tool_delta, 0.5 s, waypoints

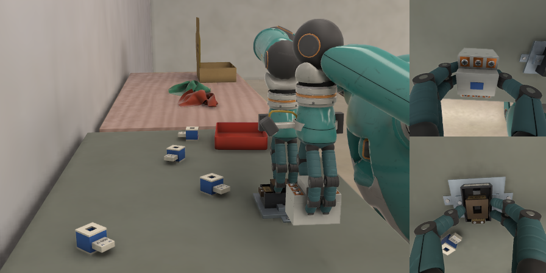R 146 331 914, 0 100 1, 7 1 -100, 42, tips 0 -30 145, 12 29 146, -12 29 146. L 165 289 721, 1 100 -2, -7 2 100, 47, tips 0 32 145, 12 -32 146, -12 -32 146. Base. Camera 1237, 0 26 97, 100 1 0

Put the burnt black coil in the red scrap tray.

R500499503500500500495t500502501i500497501m500497501 L500500499500500500485t500468487i500526492m500526493 B500500500
